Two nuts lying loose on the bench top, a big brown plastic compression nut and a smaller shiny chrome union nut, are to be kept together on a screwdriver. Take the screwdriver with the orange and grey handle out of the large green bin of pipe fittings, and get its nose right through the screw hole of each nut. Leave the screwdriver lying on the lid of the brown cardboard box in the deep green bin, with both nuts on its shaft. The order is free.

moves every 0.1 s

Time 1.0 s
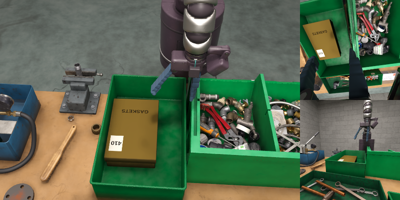C549 R534702435500600501600500493116e536585479

R500498501500500500460
R505499503500497501460
R512499506499493503460
R523500510498488506460
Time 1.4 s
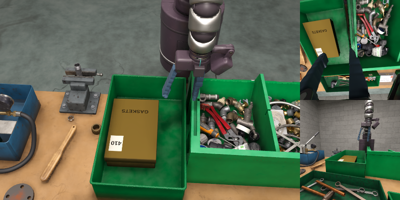C549 R537702436497600500600503500075e539584480

R532502512498482508460
R539508511498477510475
R541513510499475512500
R538520510500475512500
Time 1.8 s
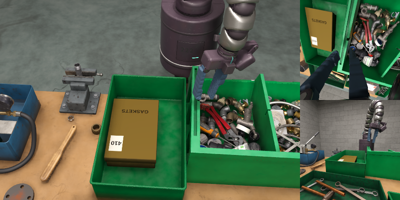C549 R552706440483598494594518529040e562585484

R533529513501476511500
R524534516502481509500
R517534516501485507500
R509528514501490504500
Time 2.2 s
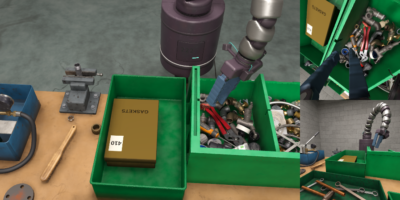C549 R563720446470595490577531556040e585596486

R505519510501494502500
R503510506501496501500
hold
hold
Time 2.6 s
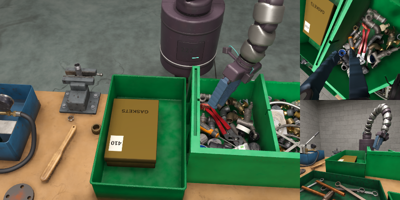C549 R565726448468594489572532562040e590601487

hold
hold
hold
R499498501
R499497502
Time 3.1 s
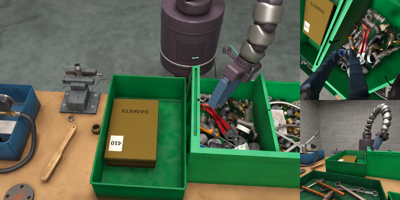C549 R565726448468594489572532561040e590600486

hold
hold
hold
R499501501
R499506501e501508500
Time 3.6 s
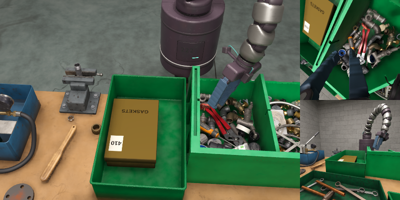C549 R565727448468594489572532561040e590600487

R499513501e501516501
R499520501e500522500
R499524501e501525498
R500523501e501524498
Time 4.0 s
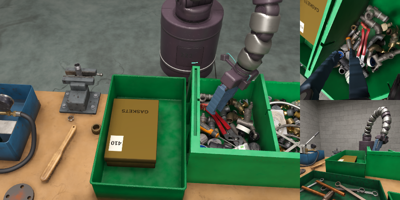C549 R565737448468594489572532561040e590609486

R500521501e500522499
R499519501e500521500
R499518501e500520500
R499518501e500520500
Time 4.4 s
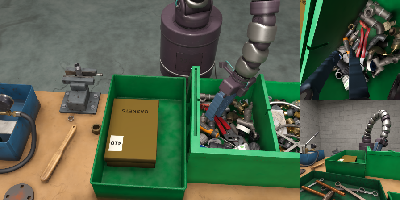C549 R565746448468594489572532561040e590619486

R499519501e500520500
R499517500e499519500
R499517500e499519500
R499515501e499517501
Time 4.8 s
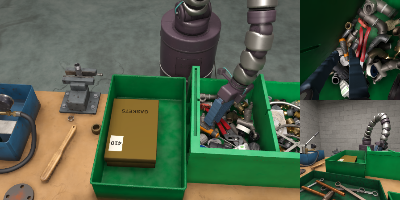C549 R565754448468594489572532561040e590627486

R500509501e498511502
R500502501
hold
hold
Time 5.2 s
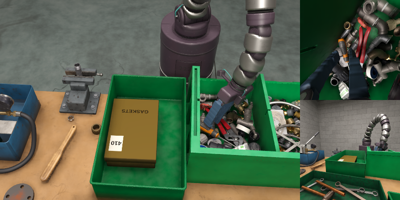C549 R565756448468594489572532561040e590630487

hold
hold
hold
R498501500
R497503499500501500500
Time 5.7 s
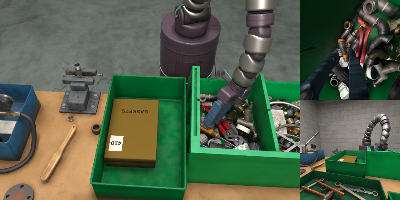C549 R564757448468594489572532561040e590630486

R497503499
R497503499499501500500
R497503500
R497503500
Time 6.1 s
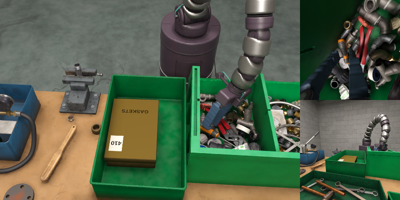C549 R563759448468594489573532560040e590632485

R497502499500501500500
R497502499
R498502499
R497503500
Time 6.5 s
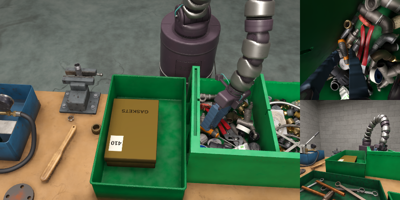C549 R562760447468594489574532560040e589634484

R497503500
R497502500
R497502500
R497503500
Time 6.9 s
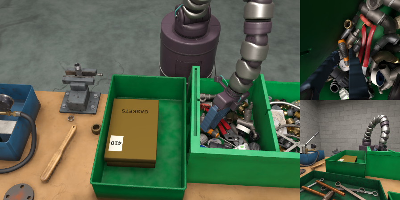C549 R561762446468594489574532560040e589635483

R497503499
R497502499
R497503500
R497503500
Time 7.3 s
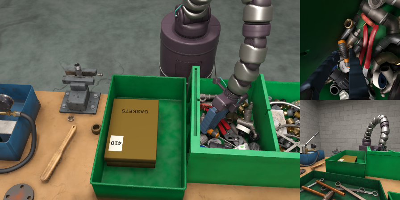C549 R560764446468594489574532560040e588637481

R497502500
R498502500
R498503500
R498502500
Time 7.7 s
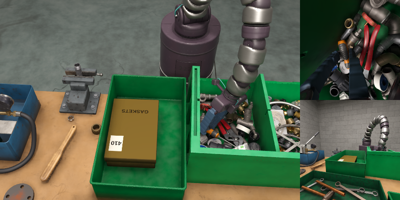C549 R560765446468594489574532560040e588638480

R500498501
hold
hold
hold
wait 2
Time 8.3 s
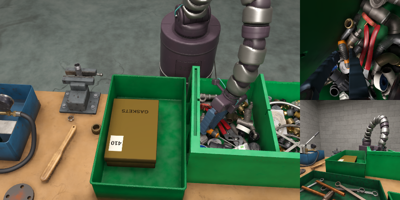C549 R560765446468594489574532560040e588638481

R499499501500500500460
hold
hold
hold
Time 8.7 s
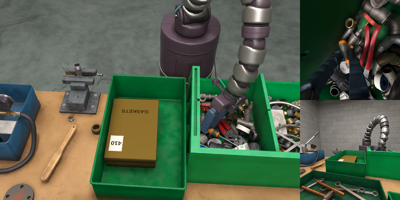C549 R559765445467594489573532560028e588638481

R501500501500501499500
R501500502
hold
hold
R501493504
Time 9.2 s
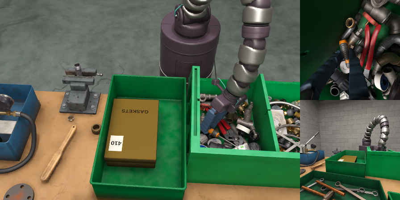C549 R559765445467594489573533560027e588638480

R501486507
R501481510
R502479512
R503476513
